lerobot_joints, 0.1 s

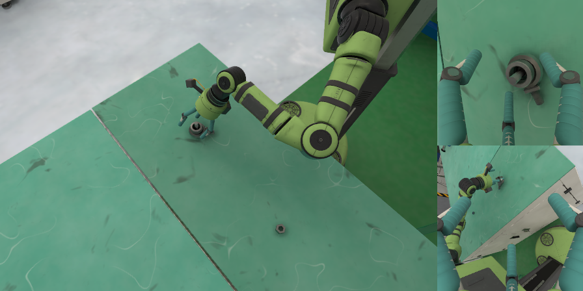R joints 78 52 -32 142 -85 77 53, 358 -58 353, 43 71 -56, 70 -66 -29, 102. L joints 14 65 -17 116 -139 82 27, 488 414 41, 48 23 -85, 0 -97 -26, 82. Torso joints 668. Camera 301 863 828, 10 -45 -89, -98 -22 0
{"right_j1.pos": 78.3, "right_j2.pos": 52.2, "right_j3.pos": -31.9, "right_j4.pos": 142.0, "right_j5.pos": -84.6, "right_j6.pos": 77.2, "right_j7.pos": 53.4, "right_grip.pos": 100, "left_j1.pos": 13.9, "left_j2.pos": 65.1, "left_j3.pos": -16.9, "left_j4.pos": 116.5, "left_j5.pos": -139.0, "left_j6.pos": 81.5, "left_j7.pos": 27.1, "left_grip.pos": 81, "t1.pos": 668.4}

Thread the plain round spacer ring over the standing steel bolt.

{"right_j1.pos": 78.3, "right_j2.pos": 52.3, "right_j3.pos": -31.9, "right_j4.pos": 142.0, "right_j5.pos": -84.6, "right_j6.pos": 77.2, "right_j7.pos": 53.3, "right_grip.pos": 100, "left_j1.pos": 14.7, "left_j2.pos": 65.5, "left_j3.pos": -16.5, "left_j4.pos": 117.0, "left_j5.pos": -138.1, "left_j6.pos": 82.5, "left_j7.pos": 27.0, "left_grip.pos": 81, "t1.pos": 668.4}
